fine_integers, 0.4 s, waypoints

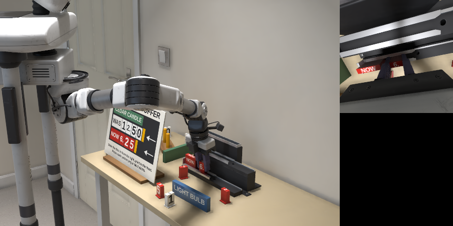R 691 92 45, 14 11 -98, 62 -78 0, 29. Base. Camera 617 -1460 753, -3 95 -31, 100 3 0
69138,9237,4502,-29034,-10155,-2537,2907,0,0,0

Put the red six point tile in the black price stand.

68932,9431,4302,-28960,-10116,-2490,4407,-11,13,0
